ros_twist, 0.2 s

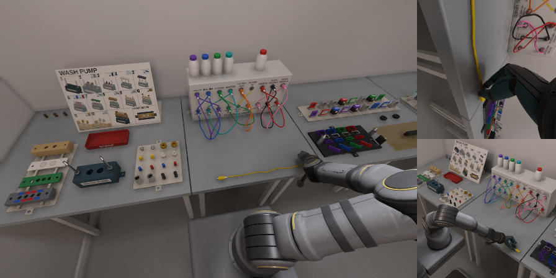R 330 -365 16, 0 -69 -72, 99 8 -7, 0, tips 13 33 105, 13 48 107, 5 37 55. Base. Head -10 51. Camera 14 144 675, 62 -11 -78, -17 -98 0

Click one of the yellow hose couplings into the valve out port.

twist: {linear: {x: 0.027, y: 0.035, z: 0.076}, angular: {x: 0.00, y: 0.20, z: 0.27}}
gripper: {position: 0.000}
thumb: {thumb_x: -0.004, thumb_y: -0.016, thumb_z: 0.004}
index: {index_x: -0.004, index_y: 0.008, index_z: 0.003}
middle: {middle_x: 0.000, middle_y: 0.005, middle_z: 0.002}
cmd_vel: {linear: {x: 0.000, y: 0.000}, angular: {z: 0.00}}
head: {pan: 0.00, tilt: 0.00}
